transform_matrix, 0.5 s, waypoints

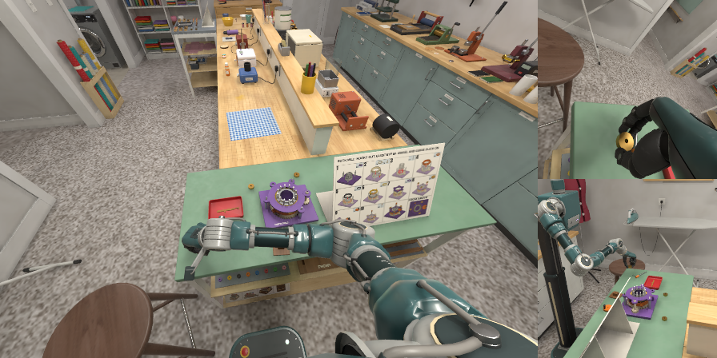R 405 165 73, 0 1 -100, 58 81 1, 19, tips 15 31 124, 24 64 125, 6 66 125, -10 43 56, -22 42 51. Base. Head -10 50. Camera 129 -14 731, 63 -11 -77, -18 -98 0
matrix: -0.814 0.581 0.004 0.405 0.581 0.814 0.012 0.165 0.004 0.012 -1.000 0.073; gripper: 0.019; thumb: 0.015 0.031 0.124; index: 0.024 0.064 0.125; middle: 0.006 0.066 0.125; ring: -0.010 0.043 0.056; little: -0.022 0.042 0.051
base: 0.000 0.000 0.000
head: -0.176 0.873

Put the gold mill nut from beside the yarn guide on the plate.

matrix: -0.610 0.792 0.015 0.483 0.792 0.610 0.007 0.037 -0.003 0.016 -1.000 0.125; gripper: 0.003; thumb: 0.016 0.048 0.117; index: 0.022 0.056 0.122; middle: 0.006 0.057 0.121; ring: -0.011 0.043 0.055
